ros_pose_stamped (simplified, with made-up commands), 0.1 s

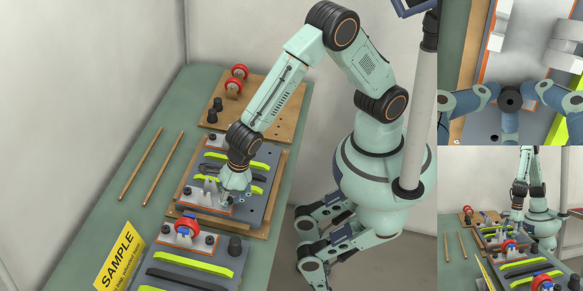R 405 267 53, 13 -3 -99, -45 -90 -3, 23, tips 0 -20 146, 17 10 147, -17 10 146. Base. Camera 384 1141 1074, 5 -73 -68, -100 -7 1
pose: {position: {x: 0.4052, y: 0.2671, z: 0.0530}, orientation: {x: 0.971, y: -0.229, z: 0.068, w: 0.002}}
gripper: {position: 0.0234}
thumb: {thumb_x: 0.0000, thumb_y: -0.0196, thumb_z: 0.1464}
index: {index_x: 0.0174, index_y: 0.0103, index_z: 0.1466}
middle: {middle_x: -0.0166, middle_y: 0.0097, middle_z: 0.1458}
base: {forward: 0.0000, left: 0.0000, turn_left: 0.000}

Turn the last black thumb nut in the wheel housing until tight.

pose: {position: {x: 0.4052, y: 0.2670, z: 0.0525}, orientation: {x: 0.971, y: -0.229, z: 0.069, w: 0.002}}
gripper: {position: 0.0275}
thumb: {thumb_x: 0.0000, thumb_y: -0.0223, thumb_z: 0.1463}
index: {index_x: 0.0184, index_y: 0.0109, index_z: 0.1462}
middle: {middle_x: -0.0188, middle_y: 0.0103, middle_z: 0.1457}
base: {forward: 0.0000, left: 0.0001, turn_left: 0.000}
